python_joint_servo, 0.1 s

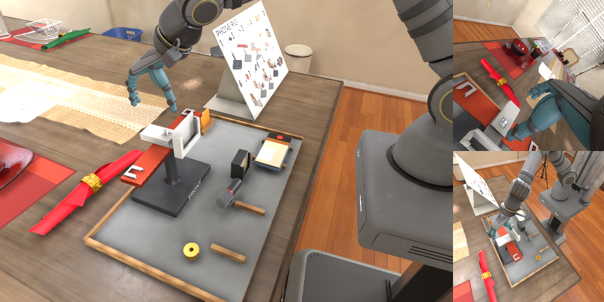R joints 25 40 58 83 -62 50 52, 598 120 234, -4 0 -100, 100 -5 -4, 75, tips 13 -4 105, 17 83 106, 3 84 105. Torso joints 525. Base. Camera 319 531 515, 23 -73 -64, -95 -31 2
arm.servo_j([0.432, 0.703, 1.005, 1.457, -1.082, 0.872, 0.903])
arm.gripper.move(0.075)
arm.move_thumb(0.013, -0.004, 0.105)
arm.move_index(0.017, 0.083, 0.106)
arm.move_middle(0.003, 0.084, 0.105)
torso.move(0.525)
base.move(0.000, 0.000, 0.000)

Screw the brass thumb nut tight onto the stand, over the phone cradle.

arm.servo_j([0.488, 0.680, 1.077, 1.489, -1.033, 0.847, 0.784])
arm.gripper.move(0.054)
arm.move_thumb(0.013, 0.007, 0.105)
arm.move_index(0.017, 0.073, 0.106)
arm.move_middle(0.003, 0.072, 0.105)
